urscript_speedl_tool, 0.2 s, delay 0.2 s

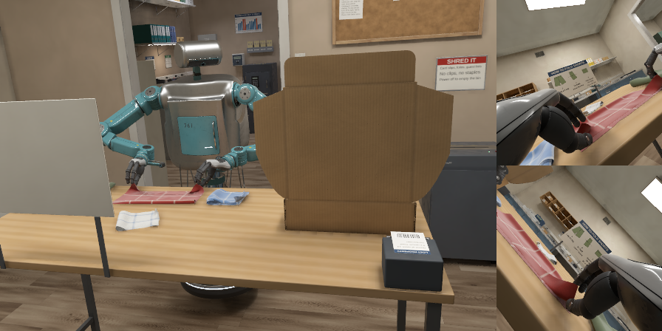R -514 501 1650, -17 72 -67, -2 -68 -73, 24, tips 15 27 124, 21 66 125, 4 66 125. L -226 500 1597, -59 70 -41, 30 66 69, 23, tips 15 -28 125, 21 -66 125, 4 -66 125. Base. Camera 536, -2 27 96, 100 7 0

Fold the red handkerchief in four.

speedl(in_tool([-0.004, 0.016, -0.060, 0.00, 0.00, 0.00]), a=5) # right
rq_move(188) # right
set_thumb([0.000, -0.006, -0.001]) # right
set_index([0.000, 0.005, 0.000]) # right
set_middle([0.000, 0.005, 0.000]) # right
speedl(in_tool([0.026, -0.015, -0.055, 0.00, 0.00, 0.00]), a=5) # left
rq_move(189) # left
set_thumb([0.001, 0.007, -0.002]) # left
set_index([0.000, -0.005, 0.000]) # left
set_middle([0.000, -0.006, 0.000]) # left
set_base([0.000, 0.000, 0.00])
